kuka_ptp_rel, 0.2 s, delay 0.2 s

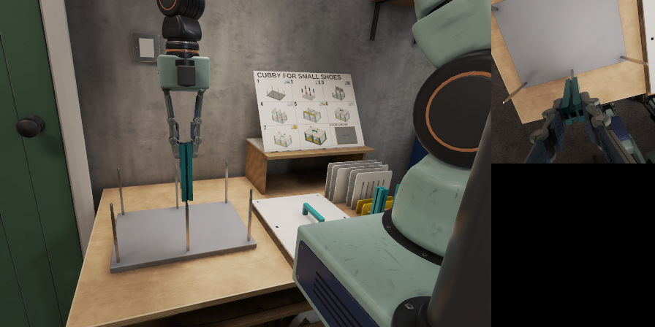R joints -12 27 23 100 -10 58 39, 437 250 276, -5 1 -100, 0 -100 -1, 23. Torso joints 403. Base. Camera -166 328 453, 89 -32 -33, -32 -95 4

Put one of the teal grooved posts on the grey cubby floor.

PTP_REL {A1 -0.58, A2 1.87, A3 -0.68, A4 1.02, A5 -0.82, A6 -2.82, A7 0.56}
GRIP(0.0)
